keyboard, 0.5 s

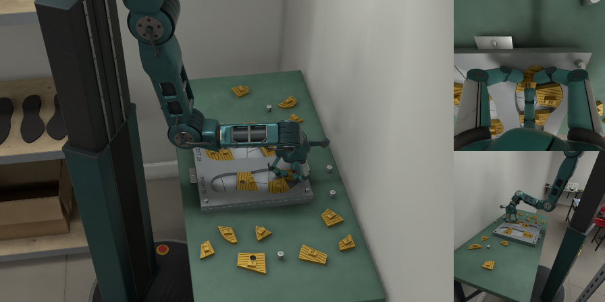R 188 1307 1236, 2 100 3, -39 3 -92, 20, tips 0 -20 136, 15 8 136, -16 9 136. Base. Camera 1339, 0 70 71, 100 0 0

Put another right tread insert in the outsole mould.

> r22 s2 q1 l1 z13 thumb 0 -3 0 index 7 4 0 middle -5 3 0
